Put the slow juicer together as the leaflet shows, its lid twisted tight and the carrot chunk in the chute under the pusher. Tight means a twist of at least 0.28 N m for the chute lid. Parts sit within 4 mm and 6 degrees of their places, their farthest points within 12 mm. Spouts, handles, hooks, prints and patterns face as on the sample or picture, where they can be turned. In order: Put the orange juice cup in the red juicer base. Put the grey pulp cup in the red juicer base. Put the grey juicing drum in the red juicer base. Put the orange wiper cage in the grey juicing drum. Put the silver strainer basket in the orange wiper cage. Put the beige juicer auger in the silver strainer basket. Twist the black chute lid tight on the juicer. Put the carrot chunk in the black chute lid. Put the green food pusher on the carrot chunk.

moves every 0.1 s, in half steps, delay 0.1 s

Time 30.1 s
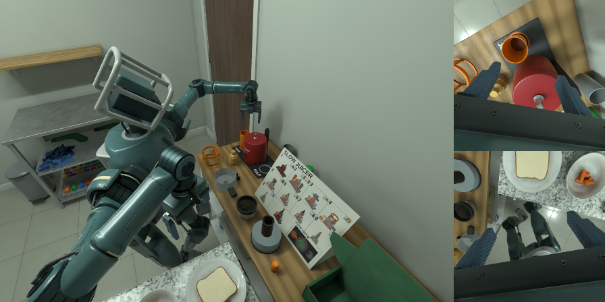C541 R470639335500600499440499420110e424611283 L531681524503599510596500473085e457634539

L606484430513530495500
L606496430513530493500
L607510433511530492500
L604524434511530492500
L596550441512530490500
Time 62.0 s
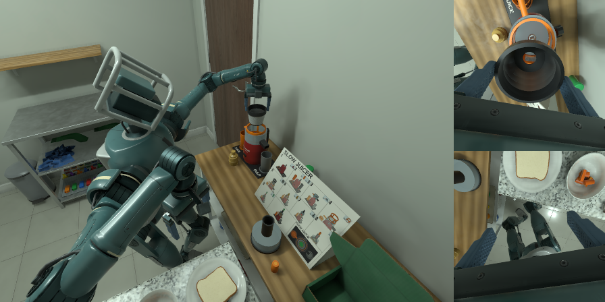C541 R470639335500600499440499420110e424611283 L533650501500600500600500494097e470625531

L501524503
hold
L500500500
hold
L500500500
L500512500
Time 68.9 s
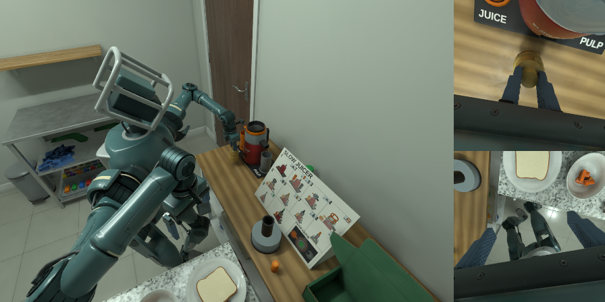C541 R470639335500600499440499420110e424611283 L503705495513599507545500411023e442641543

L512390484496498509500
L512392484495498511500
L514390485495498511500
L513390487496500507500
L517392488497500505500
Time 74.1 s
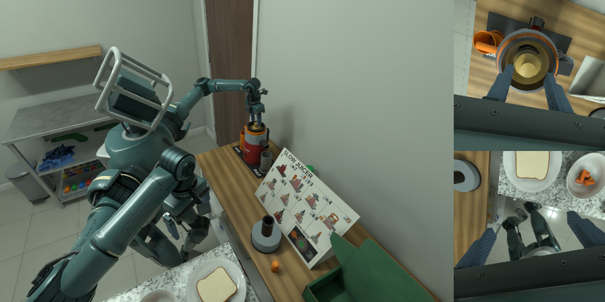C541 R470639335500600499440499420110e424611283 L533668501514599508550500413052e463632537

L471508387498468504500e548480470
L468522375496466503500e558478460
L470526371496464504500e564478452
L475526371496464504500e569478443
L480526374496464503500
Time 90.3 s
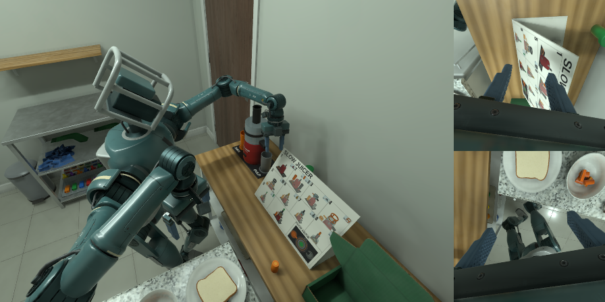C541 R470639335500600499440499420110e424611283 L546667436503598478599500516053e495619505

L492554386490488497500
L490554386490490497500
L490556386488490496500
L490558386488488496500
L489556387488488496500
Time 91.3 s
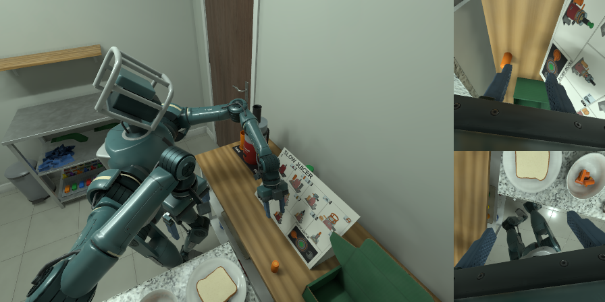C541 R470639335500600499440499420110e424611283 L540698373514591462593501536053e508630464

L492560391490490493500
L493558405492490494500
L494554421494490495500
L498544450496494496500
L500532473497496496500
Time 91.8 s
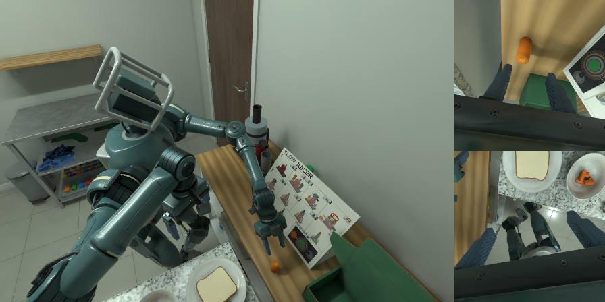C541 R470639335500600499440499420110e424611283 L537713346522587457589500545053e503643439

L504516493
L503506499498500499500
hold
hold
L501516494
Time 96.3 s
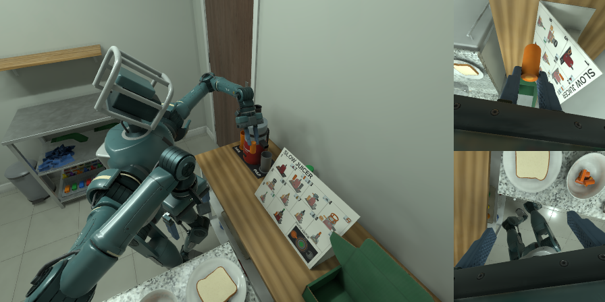C541 R470639335500600499440500420110e423610283 L523657445516586452595500531025e472623530

L498438613500506500500
L500438612502506501500
L507438613502506501500
L513438614500506500500
L522438614500506500500
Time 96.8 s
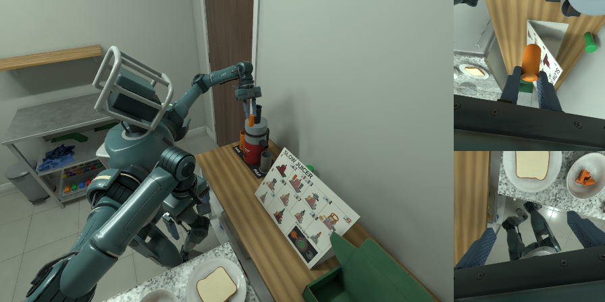C541 R470639335500600499440500420110e423610283 L523640476513586451597500526025e460628538

L531442609e513476491
L540454596502504501500e519468485
L543468579500504500500
L534492553
L520514528
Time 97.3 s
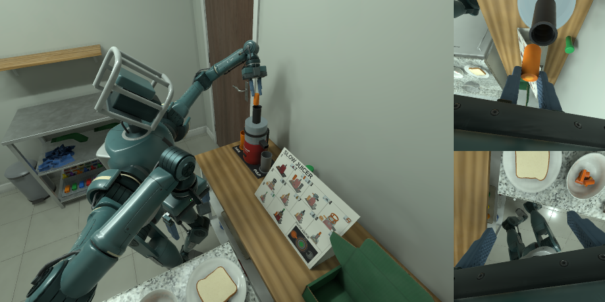C541 R470639335500600499440499420110e424611283 L532628501511586450598500522025e463623535

L509514513
hold
hold
hold
L498514499498502499500
L497528501497502496500
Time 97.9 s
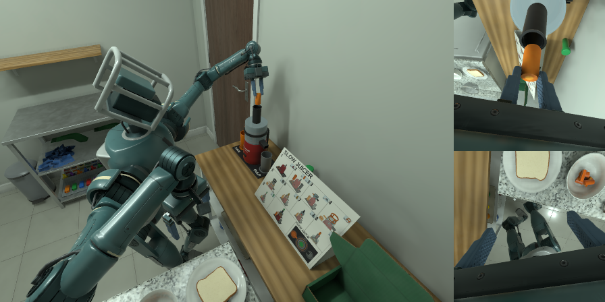C541 R470639335500600499440499420110e424611283 L534630503511586450598500522025e464623535

L497532501497500496500
L497530501496500498500
L500528500
L500528500
L500528500
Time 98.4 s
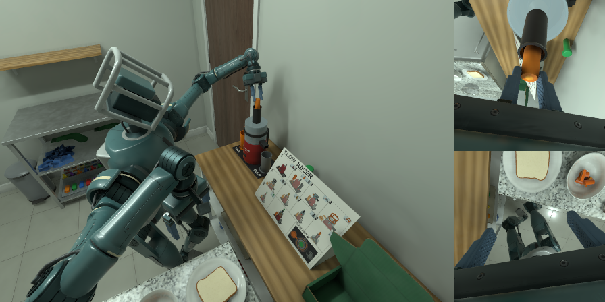C541 R470639335500600499440499420110e424611283 L534638503512585448598499521025e461628537

L499528502
L500522500
L500516500
L500508500
hold
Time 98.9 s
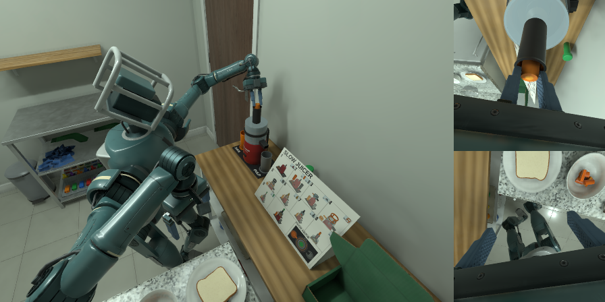C541 R470639335500600499440499420110e424611283 L534644503512585448598499521025e459630538

hold
L500500500500500500533
hold
hold
hold
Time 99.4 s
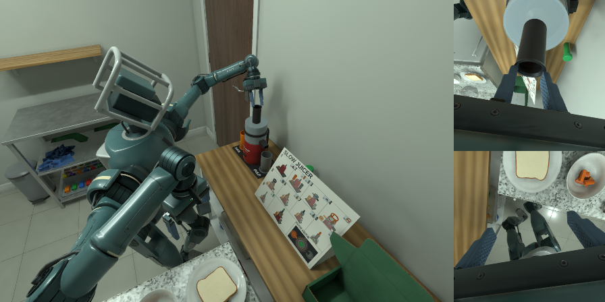C541 R470639335500600499440499420110e424611283 L534645503512585448598499521040e459630538

hold
hold
hold
hold
L497480505
L499462511502502501500
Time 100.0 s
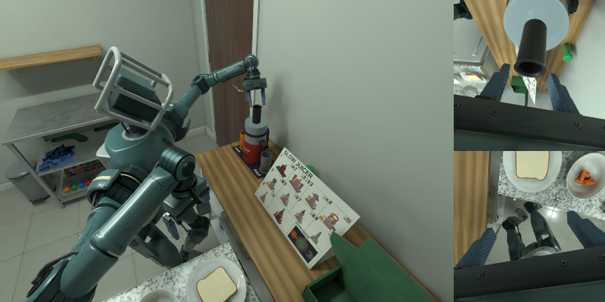C541 R470639335500600499440499420110e424611283 L534645503512585448598499521058e459630538

L507462513513514502500
L518474513523530503510
L528488516532544503500e560448456
L533500519540552500500
L536504522543556495500
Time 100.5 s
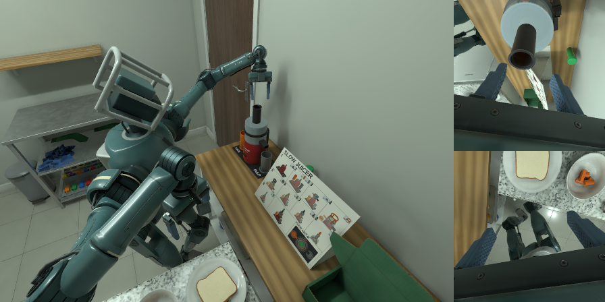C541 R470639335500600499440499420110e424611283 L538637507500593464600499496068e469621532

L539506521544556493500
L540506522542556487500
L543506521539556484500
L540506518531548482500
L538506514523536485500
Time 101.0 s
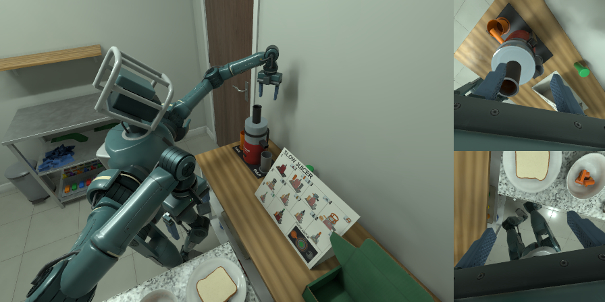C541 R470639335500600499440499420110e424611283 L549639513501600502584500446068e479614522

L522504509513520491500
hold
hold
hold
B500500496
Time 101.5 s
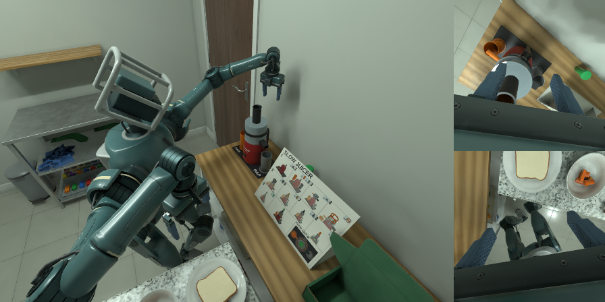C541 R470639335500600499440499420110e424611283 L553639514508599510577501436068e480614521

B500500485
B500500469
B500500453
B500500441
B500500434
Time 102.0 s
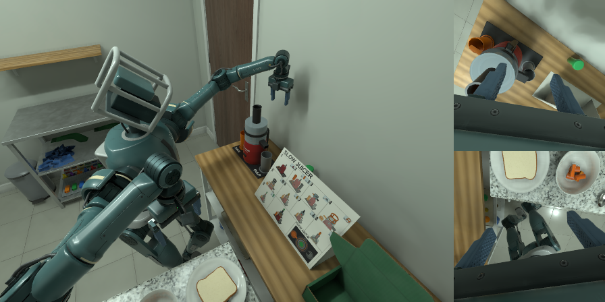C541 R462639329500600499431499427110e413611282 L563639498509599509569500428068e489614515

B500500432
B500500433
B500500439
B500500450
B500500463
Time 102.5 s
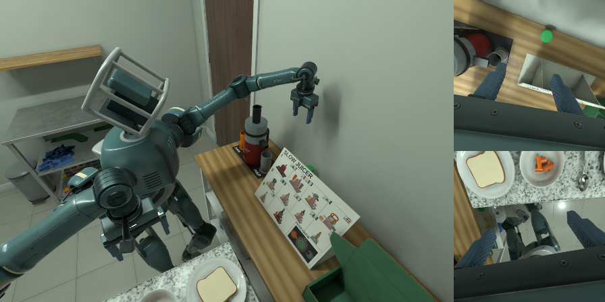C541 R440640318500600499416500446110e380611285 L579639458511599507550501413068e511614492

B500500479
hold
hold
hold
hold
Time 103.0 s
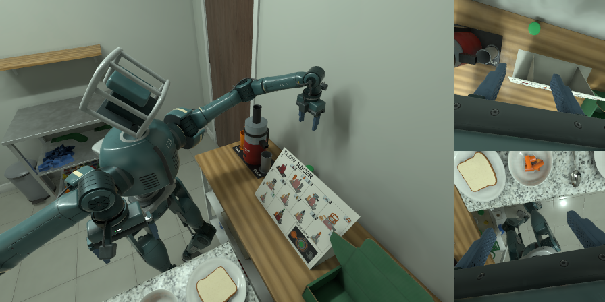C541 R435639317500600499413500451110e371611287 L581639449511599506545501411068e517614484

hold
L516524505
L533550512
L547574519
L551588519
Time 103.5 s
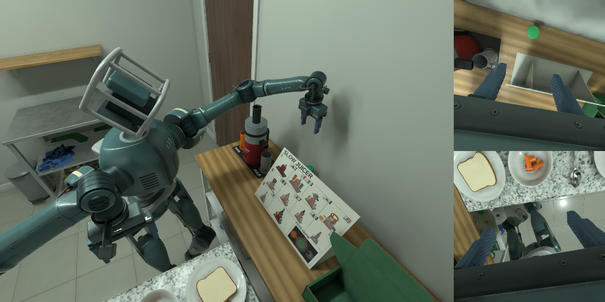C541 R435639317500600499413499451110e371611287 L586646451511599506545500411068e518616483

L547596517
L541600514
L533602512
L526604509
L516606505
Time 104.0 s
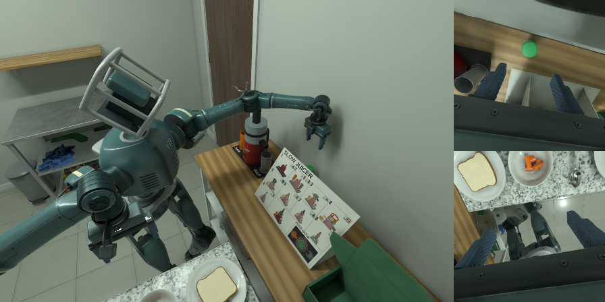C541 R435639317500600499413500451110e371611287 L597674454510599506545501411068e522626480

L508608502
L504604504
L504596504
L504576502
L502552500
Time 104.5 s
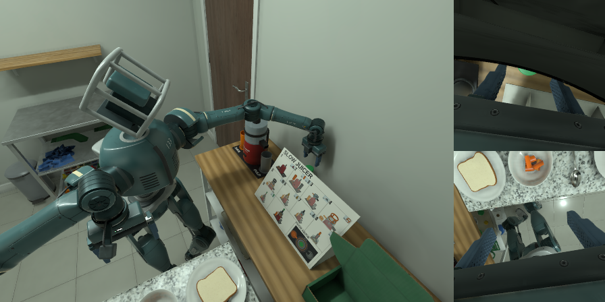C541 R435639317500600499413500451110e371611287 L599702455510599506545501411068e523637479

L500526500
hold
hold
hold
L500512498
L500526498
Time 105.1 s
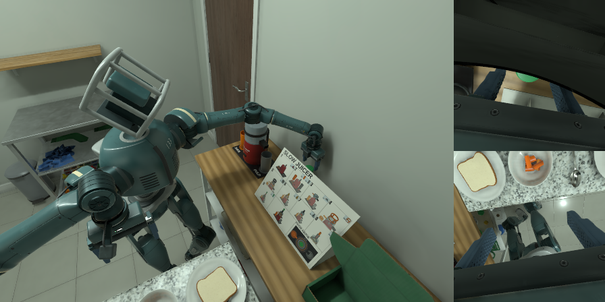C541 R435639317500600499413499451110e371611287 L599707455511599506545500411068e524640478

L500532498
L502528500e500504492
L502526500
L502522500
L500516500
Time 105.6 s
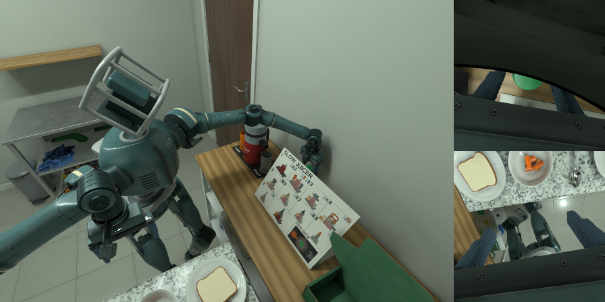C541 R435639317500600499413500451110e371610287 L600714455511599506545500411068e524642476

hold
hold
L500498500500500500474
hold
hold
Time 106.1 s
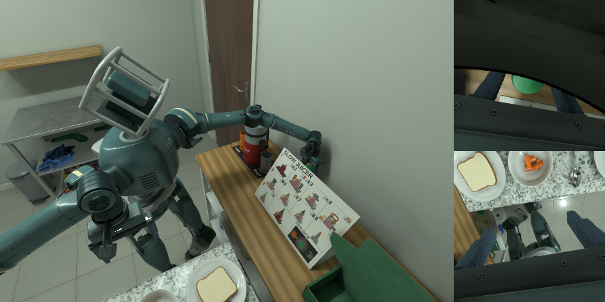C541 R435639317500600499413499451110e371610287 L600716455511599506545500411064e524643475

hold
hold
hold
hold
L500500500500500500494
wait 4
L500480500
L500456498
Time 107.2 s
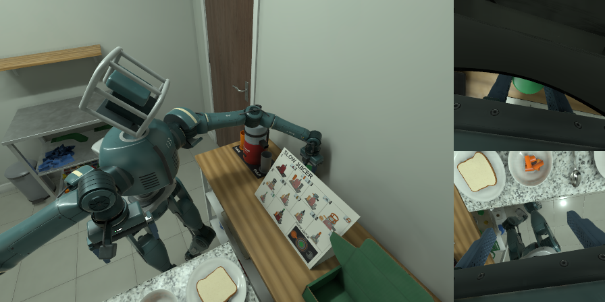C541 R435639317500600499413499451110e371610287 L600716455511599506545500411046e524643475

L498430498
L496410498
L494398498
L494394498
L494392498
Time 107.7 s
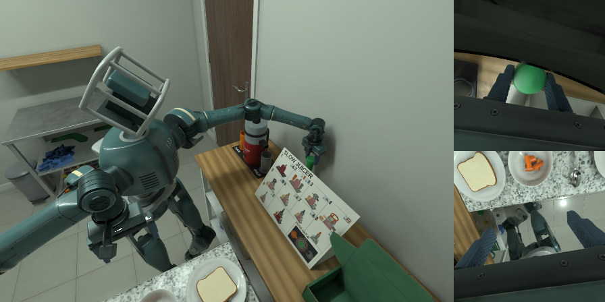C541 R435639317500600499413499451110e371610287 L599696455511599506545500411046e523635479

L494392496
L494392496
L492394496
L488394493
L482394491
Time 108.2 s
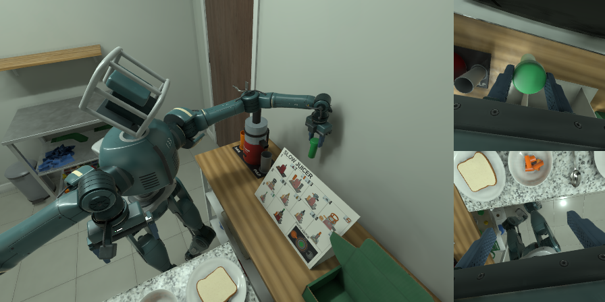C541 R435639317500600499413499451110e371610287 L597666454511599506545500411046e522624479

L475396489e489452487
L465400484e486452493
L451406479e484460503
L441416475e481466513
L430428470498500502500e479468523
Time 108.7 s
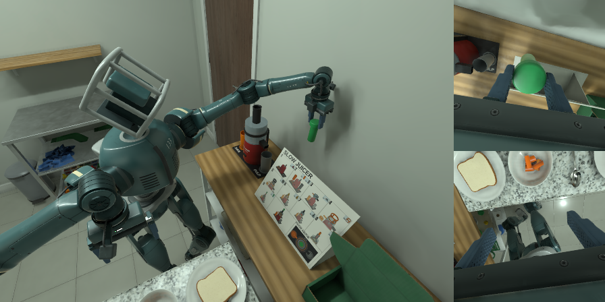C541 R435639317500600499413499451110e371611287 L589638450511599506545500411046e519612477

L420438466e472462529
L416452465e466460528
L420462466e469464524
L435472472e475474517
L457482482e481480509
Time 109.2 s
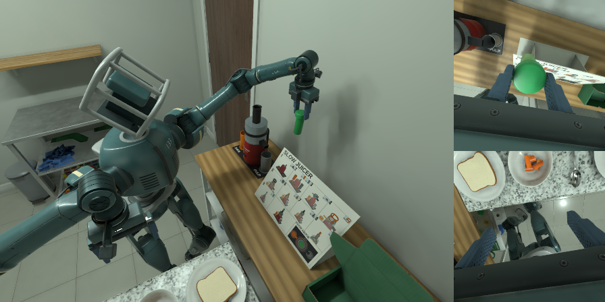C541 R435640317500600499413499451110e371611287 L567622442511599506545500411046e511602484

L479492489e490488503
hold
hold
hold
B500500501
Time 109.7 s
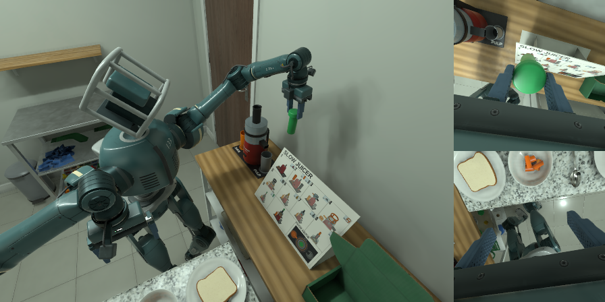C541 R435639317500600499413499451110e371610287 L562620439511599505545500411046e509600485

B500500508
B500500522
B500500537
B500500550
B500500561
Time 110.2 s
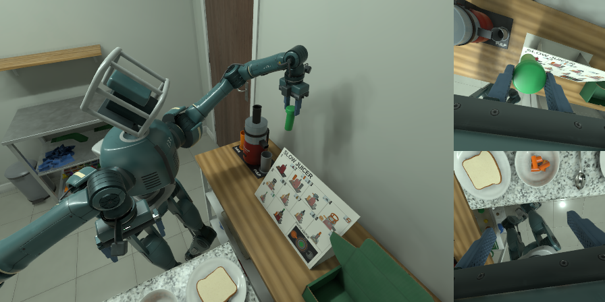C541 R440640318500600499416500445110e379611285 L560620448510599506551500414046e505600491

B500500568
B500500570
B500500569
B500500564
B500500556
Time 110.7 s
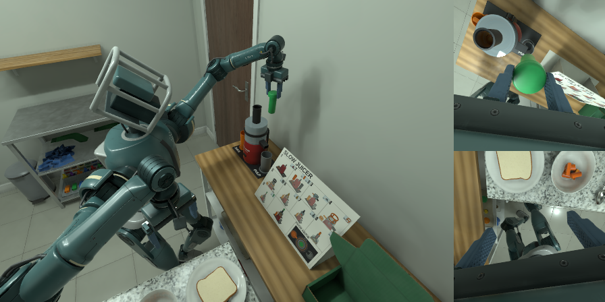C541 R463639330500600499432499426110e411610282 L546620485509599508570500429046e482600512

B500500545
B500500532
B500500517
hold
hold
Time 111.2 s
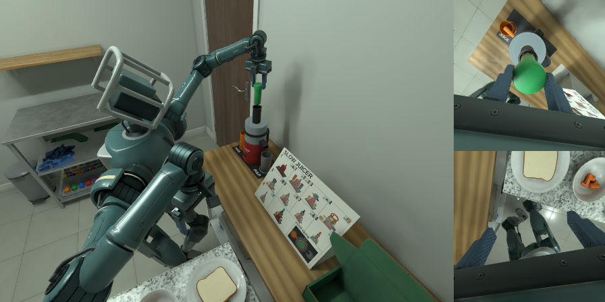C541 R475639339500600499444499417110e431610284 L533620505507599509580500441046e466600522

hold
hold
L500502500
L499516497
L500530496
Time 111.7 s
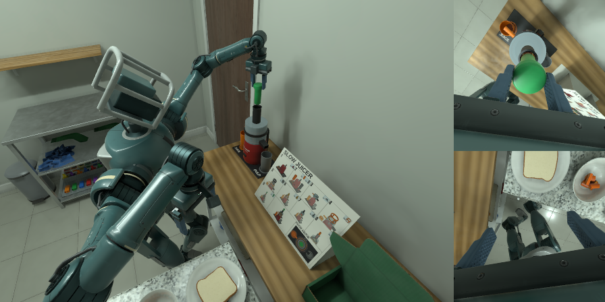C541 R475639339500600499444499417110e431610284 L534620505507599510580500440046e466600522

L499534497501500498500
L501532498
L500530500
L500530500
L498530499
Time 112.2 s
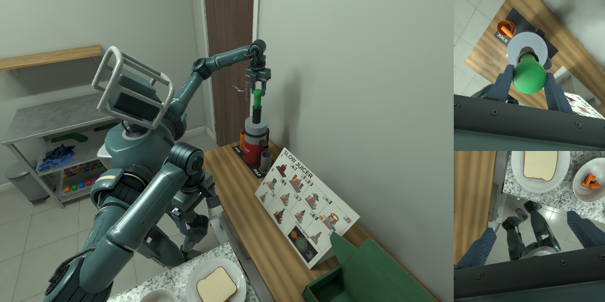C541 R475639339500600499444500417110e431610284 L534629504508599510580500440046e465604526

L500530500
L500524500
L500516500
L500508500
hold
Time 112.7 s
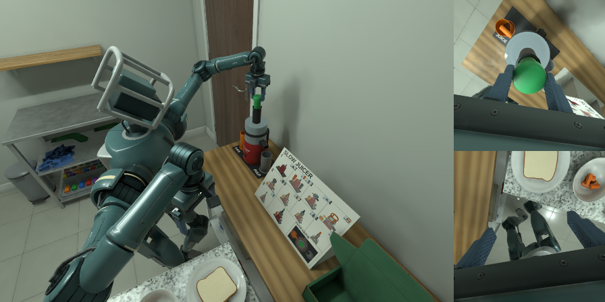C541 R475639339500600499444499417110e431610284 L534636504508599510580500440046e465607528

hold
L500500500500500500518
hold
hold
hold
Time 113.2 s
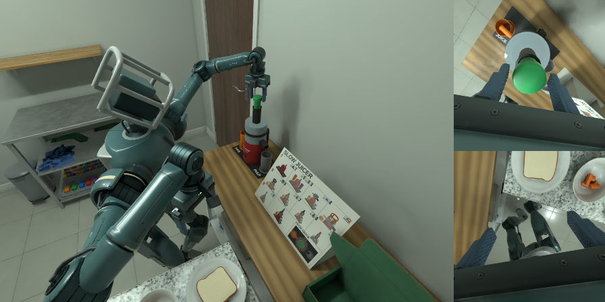C541 R475639339500600499444499417110e431610284 L534636504508599510580500441064e465607528

hold
hold
L499480497
L499462495
L491452483
L484452468500500500526e498470483
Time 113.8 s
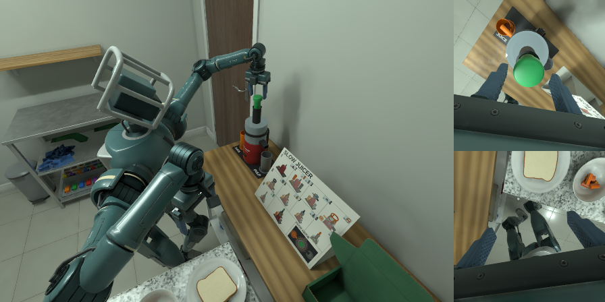C541 R475639339500600499444499417110e431610284 L533631503508599510580500441064e465606527

L472464440e496470484
L463480419
L461492415
L463494419
L469496437
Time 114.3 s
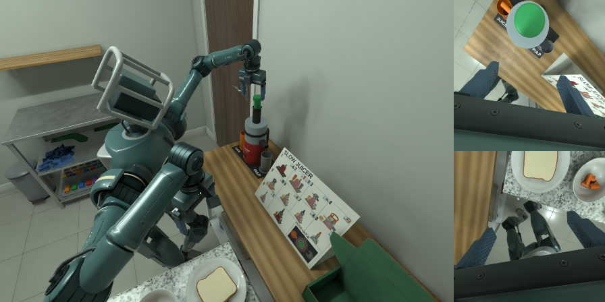C541 R475639339500600499444499417110e431610284 L524624485508599510580500440090e465599523

L479498456
L490500478
hold
L500500500
hold
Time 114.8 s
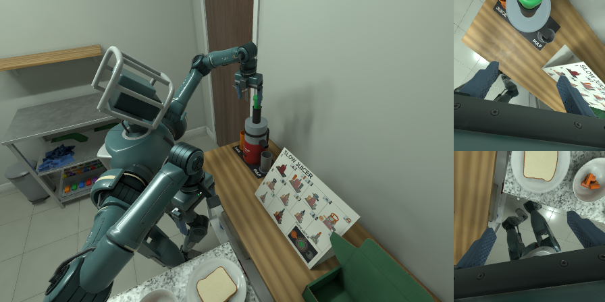C541 R475639339500600499444499417110e431610284 L521623477508599510580500441090e466597521

hold
hold
hold
hold
hold
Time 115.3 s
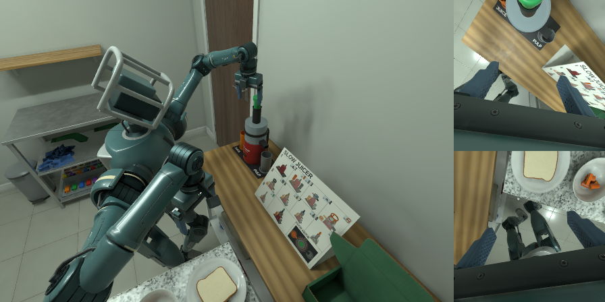C541 R475639339500600499444499417110e431611284 L521623477508599510580500440090e466597521

done
